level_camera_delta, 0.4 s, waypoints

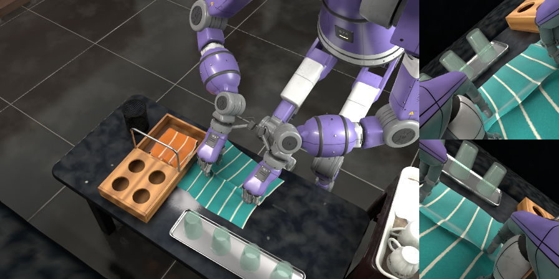R 10 1033 696, 0 100 -1, -58 -1 -81, 25, tips 14 18 124, 14 73 126, 7 44 74, -10 41 66. L 126 1033 596, -2 100 -1, 68 2 74, 16, tips 15 -23 124, 15 -66 126, 7 -44 74, -10 -40 66. Base. Camera 1485, 0 79 62, 100 0 0

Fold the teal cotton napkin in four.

R500505503501500500478t501506500i501490499m500500499r500500500 L503505502501500499489t501494500i502511499m500500499r500499500 B500500500
